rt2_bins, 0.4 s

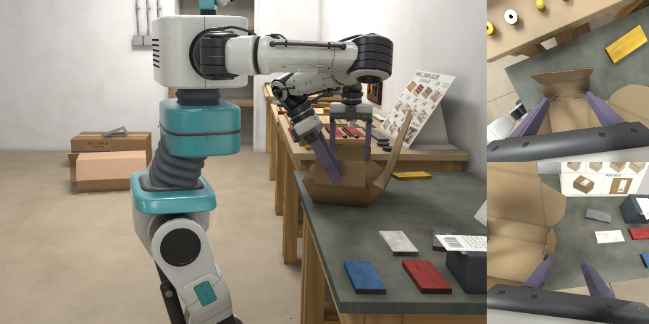R 366 -172 893, 46 -26 -85, -49 -87 0, 67. L 544 106 872, 2 0 -100, 87 -50 2, 93. Base. Camera -199 -1328 1225, 26 94 -23, 96 -26 0

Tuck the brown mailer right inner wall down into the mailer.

0 128 128 128 128 128 128 120 122 122 124 128 128 126 135 128 128 128
